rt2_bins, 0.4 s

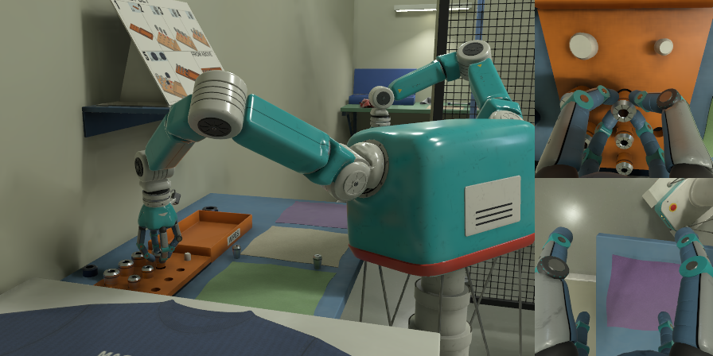R 434 -213 142, 0 0 -100, 0 100 0, 126, tips 0 -73 123, 72 0 123, 0 72 123, -72 0 123. L 328 569 47, 9 -4 -99, -12 -99 3, 20, tips 0 16 122, 17 0 122, 0 -17 123, -17 0 123. Base. Camera -792 1020 488, 81 -54 -22, -55 -83 -1

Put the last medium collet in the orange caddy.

0 128 128 128 128 128 128 0 128 128 128 128 128 128 128 128 128 128 128 128 128 128 120 128 128 128 245 128 128 128 128 128 128 128 128 128 128 128 128 128 128 128
